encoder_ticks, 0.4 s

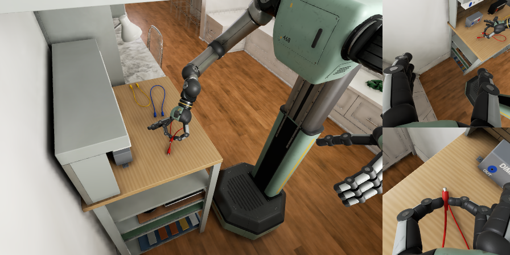R joints 22 33 -42 102 -39 -43 132, 579 -74 72, 54 38 -75, 72 -67 17, 7, tips 0 -13 129, 23 103 128, 0 11 131, -23 99 132. L joints 111 120 -80 140 -68 19 172, 386 404 414, 65 -34 -68, -56 -82 -13, 126, tips 0 76 145, 23 -74 147, 0 -74 147, -23 -74 147. Torso joints 922. Base. Camera 788 517 783, -32 -63 -71, -91 41 5
2300,2422,1575,3207,1603,1562,3554,7,0,-13,129,23,103,128,0,11,131,-23,99,132,3311,3415,1142,3638,1277,2259,4007,126,0,76,145,23,-74,147,0,-74,147,-23,-74,147,922,0,0,2048

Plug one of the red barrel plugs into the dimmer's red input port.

2299,2424,1572,3219,1744,1396,3613,0,0,-1,121,23,103,128,0,-9,117,-23,101,130,3311,3415,1143,3637,1277,2259,4007,126,0,76,145,23,-74,147,0,-74,147,-23,-74,147,922,0,0,2048
